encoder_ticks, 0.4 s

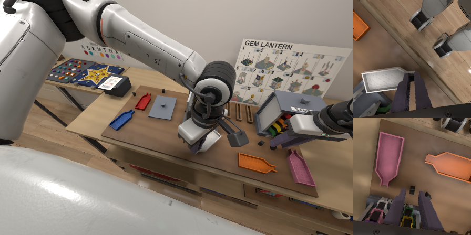R joints 94 63 -96 115 -96 80 -137, 450 -281 858, 15 2 -99, -17 99 0, 30. L joints 111 14 -107 115 -75 72 -27, 328 13 881, 0 0 -100, -84 54 0, 11. Torso joints 299. Base. Camera 142 23 1262, 60 19 -78, 31 -95 0
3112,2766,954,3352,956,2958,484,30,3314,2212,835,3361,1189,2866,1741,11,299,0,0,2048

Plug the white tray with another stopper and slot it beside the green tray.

3111,2766,953,3352,956,2957,484,30,3335,2166,826,3329,1220,2848,2038,0,299,0,0,2048
